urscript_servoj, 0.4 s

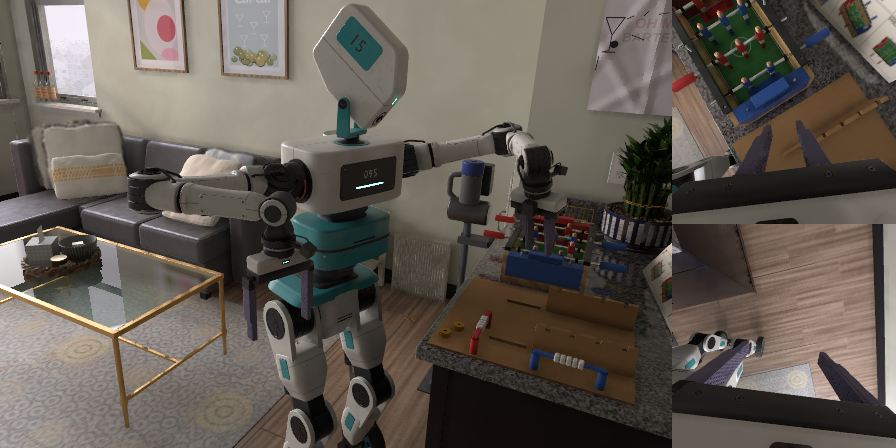R joints 51 99 -47 133 -83 89 -144, 287 -389 78, 0 0 -100, 0 -100 0, 128. L joints 111 42 -103 93 -87 103 135, 493 299 150, 2 30 -95, 100 -4 0, 44. Torso joints 384. Base. Camera 1098 -936 655, -71 62 -34, 65 76 2
servoj([0.8856, 1.7238, -0.8253, 2.3176, -1.4557, 1.5539, -2.5115]) # right
rq_move(0) # right
servoj([1.9325, 0.7375, -1.8010, 1.6252, -1.5228, 1.7967, 2.3590]) # left
rq_move(167) # left
set_torso([0.384])
set_base([0.000, 0.000, 0.0000])

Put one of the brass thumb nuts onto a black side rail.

servoj([0.8863, 1.7245, -0.8246, 2.3173, -1.4539, 1.5544, -2.5124]) # right
servoj([1.8940, 0.5694, -1.7271, 1.6208, -1.4423, 1.7394, 2.4053]) # left
set_torso([0.383])
set_base([0.000, 0.000, -0.0004])
